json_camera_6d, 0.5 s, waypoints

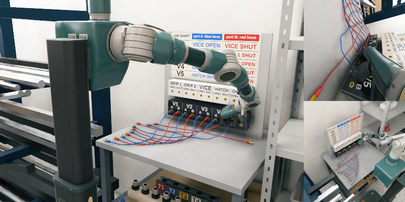R 394 124 1448, 25 69 68, -90 -10 43, 0, tips 20 39 113, 19 51 115, 6 44 64, -10 42 58, -22 41 53. Base. Camera 562, 0 -97 -26
{"arm": {"position": [0.394, 0.124, 1.448], "rotation": [-0.368, 0.715, -0.594, -0.896, -0.100, 0.434], "gripper": 0.000, "thumb": [0.020, 0.039, 0.113], "index": [0.019, 0.051, 0.115], "middle": [0.006, 0.044, 0.064], "ring": [-0.010, 0.042, 0.058], "little": [-0.022, 0.041, 0.053]}, "base": [0.000, 0.000, 0.000]}

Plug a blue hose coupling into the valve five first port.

{"arm": {"position": [0.395, 0.123, 1.449], "rotation": [-0.367, 0.718, -0.591, -0.895, -0.099, 0.436], "gripper": 0.076, "thumb": [0.015, -0.013, 0.123], "index": [0.015, 0.113, 0.121], "middle": [0.006, 0.043, 0.074], "ring": [-0.010, 0.041, 0.066], "little": [-0.022, 0.040, 0.057]}, "base": [0.001, 0.000, 0.000]}
